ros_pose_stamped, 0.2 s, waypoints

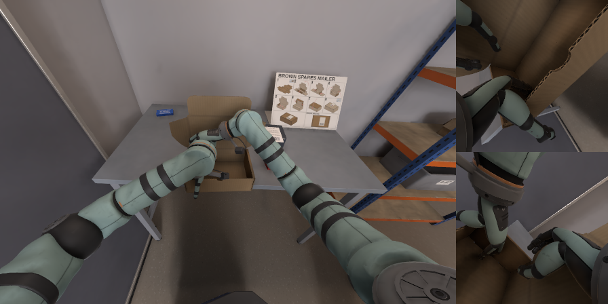R 591 -82 108, 19 31 -93, 29 89 36, 36, tips 13 15 104, 17 63 105, 3 65 105. L 501 -40 25, -21 25 -94, -96 11 25, 81, tips 14 9 102, 18 -89 104, 2 -90 105. Base. Head -18 33. Camera 178 -29 494, 68 -26 -69, -31 -95 6
right_pose: {position: {x: 0.5913, y: -0.0818, z: 0.1081}, orientation: {x: 0.160, y: 0.969, z: 0.172, w: 0.070}}
right_gripper: {position: 0.0356}
right_thumb: {thumb_x: 0.0129, thumb_y: 0.0154, thumb_z: 0.1044}
right_index: {index_x: 0.0173, index_y: 0.0626, index_z: 0.1053}
right_middle: {middle_x: 0.0035, middle_y: 0.0648, middle_z: 0.1054}
left_pose: {position: {x: 0.5015, y: -0.0401, z: 0.0253}, orientation: {x: -0.645, y: 0.746, z: 0.168, w: 0.003}}
left_gripper: {position: 0.0806}
left_thumb: {thumb_x: 0.0140, thumb_y: 0.0089, thumb_z: 0.1019}
left_index: {index_x: 0.0181, index_y: -0.0885, index_z: 0.1044}
left_middle: {middle_x: 0.0017, middle_y: -0.0898, middle_z: 0.1048}
base: {forward: 0.0000, left: 0.0000, turn_left: 0.000}
head: {pan: -0.321, tilt: 0.573}

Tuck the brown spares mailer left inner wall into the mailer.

right_pose: {position: {x: 0.5969, y: -0.0640, z: 0.1066}, orientation: {x: 0.161, y: 0.969, z: 0.173, w: 0.071}}
right_gripper: {position: 0.0276}
right_thumb: {thumb_x: 0.0129, thumb_y: 0.0195, thumb_z: 0.1044}
right_index: {index_x: 0.0173, index_y: 0.0576, index_z: 0.1053}
right_middle: {middle_x: 0.0035, middle_y: 0.0598, middle_z: 0.1054}
left_pose: {position: {x: 0.5011, y: -0.0399, z: 0.0208}, orientation: {x: -0.643, y: 0.746, z: 0.173, w: -0.003}}
left_thumb: {thumb_x: 0.0140, thumb_y: 0.0064, thumb_z: 0.1026}
left_index: {index_x: 0.0209, index_y: -0.0898, index_z: 0.1041}
left_middle: {middle_x: 0.0027, middle_y: -0.0890, middle_z: 0.1053}
base: {forward: 0.0000, left: -0.0001, turn_left: 0.000}
head: {pan: -0.320, tilt: 0.573}
